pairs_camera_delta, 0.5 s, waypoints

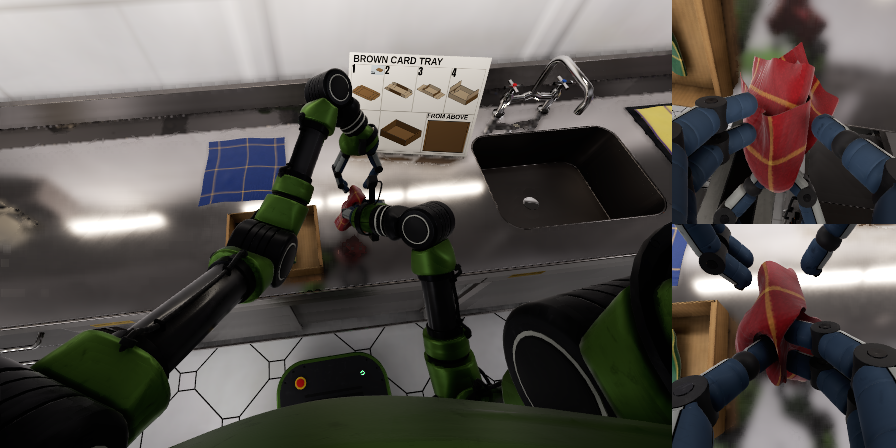R 62 -38 729, -10 -22 97, 99 -13 7, 1, tips 0 -11 145, 12 8 146, -12 6 146. L 50 -101 764, -2 76 64, 99 -8 13, 36, tips 0 28 146, 12 -26 146, -12 -26 147. Base. Camera 813, 0 -48 -88

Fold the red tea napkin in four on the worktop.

R: position x=-34 y=+6 z=-15 rotation rx=+0.4 ry=+0.0 rz=+0.2 grip=+1 thumb thumb_x=+0 thumb_y=+10 thumb_z=-4 index index_x=+0 index_y=-6 index_z=-3 middle middle_x=+0 middle_y=-7 middle_z=-3 | L: position x=-32 y=-3 z=-10 rotation rx=-1.6 ry=-6.1 rz=+4.3 grip=+1 thumb thumb_x=+0 thumb_y=+0 thumb_z=-1 index index_x=+0 index_y=+0 index_z=+0 middle middle_x=+0 middle_y=+0 middle_z=+0 | base forward=+0 left=+0 turn_left=+0.0
